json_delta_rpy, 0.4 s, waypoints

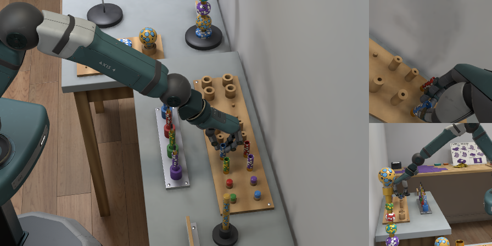R 631 161 48, 0 0 -100, 97 24 0, 7, tips 15 35 124, 24 56 125, 7 58 125. Base. Camera 835 -831 1210, -20 65 -73, 96 27 -2

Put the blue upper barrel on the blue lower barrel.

{"arm": {"position": {"x": -7.6, "y": 4.6, "z": 24.6}, "rotation": {"roll": 0.0, "pitch": 0.0, "yaw": 0.8}, "grip": 0.00, "thumb": {"thumb_x": 0.7, "thumb_y": 7.3, "thumb_z": -1.9}, "index": {"index_x": -0.8, "index_y": -3.0, "index_z": -1.0}, "middle": {"middle_x": -0.2, "middle_y": -3.7, "middle_z": -1.5}}, "base": {"forward": 0.1, "left": 0.0, "turn_left": 0.0}}
